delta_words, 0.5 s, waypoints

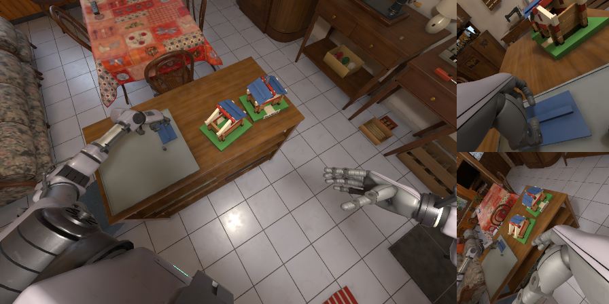R 270 410 65, -94 33 -3, 18 59 79, 96, tips 15 -12 123, 26 105 124, 5 106 125, -16 106 122, -40 102 103. L -359 783 451, 0 100 0, -71 0 -70, 11, tips 15 -28 109, 22 -64 110, 5 -44 74, -11 -40 66, -27 -38 59. Base. Head 30 69. Camera 837, 0 93 36, 100 0 0

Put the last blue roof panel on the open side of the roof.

R right 0t500500500r500500500 L right 1 down 39 tipaway 0 open 1t500500500i500502500m500500500r500500499l500500499 B500500500
